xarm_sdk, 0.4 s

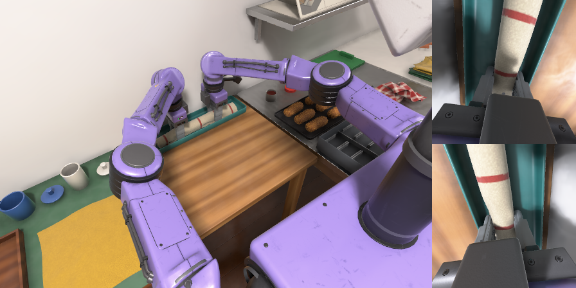R 669 -85 825, 11 0 -99, 99 5 11, 34. L 661 72 824, 10 1 -99, -99 -5 -10, 34. Base. Camera 21 253 1399, 63 -32 -71, -52 -85 -7
right.set_servo_cartesian([668.8, -84.6, 824.7, 174.0, 0.1, 93.1])
right.set_gripper_position(305)
left.set_servo_cartesian([661.1, 71.6, 824.2, -174.0, 0.1, -87.1])
left.set_gripper_position(303)
base.move(0.0, 0.0, 0.0)

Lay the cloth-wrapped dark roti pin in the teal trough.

right.set_servo_cartesian([668.8, -83.7, 824.5, 174.1, -0.4, 92.6])
right.set_gripper_position(441)
left.set_servo_cartesian([661.3, 71.6, 824.0, -174.0, 0.1, -87.1])
left.set_gripper_position(439)
